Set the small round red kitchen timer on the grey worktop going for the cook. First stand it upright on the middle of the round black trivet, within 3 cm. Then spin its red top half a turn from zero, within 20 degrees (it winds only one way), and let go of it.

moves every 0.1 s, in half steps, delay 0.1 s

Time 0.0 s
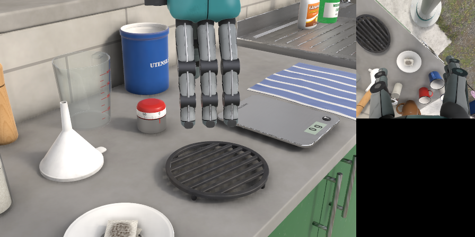C526 R502536347499600500508500400106t500436622i519562623m500562623r481562623

hold
R499502512500504500500t500503500i500496500m500496500r500496500
R495506530502512502500t500505500i500495500m500495500r500495500
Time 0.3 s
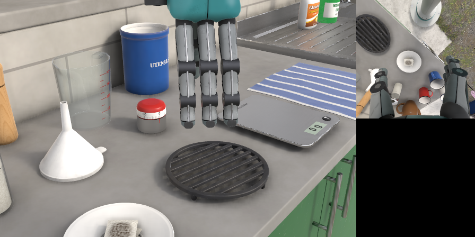C526 R502536348499600500508500400106t500436622i519562623m500562623r481562623

R489512553502522504500
R483514577502530504500t500505501i500499500m500499500r500499500
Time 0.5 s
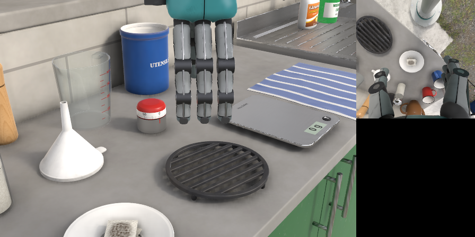C526 R502537350499600501504501400105t500439622i519559624m500559624r481559624

R482518593502534504500t500514503i500494502m500494502r500494502
R481520601504536504500t500499500i500499500m500499500r500499500
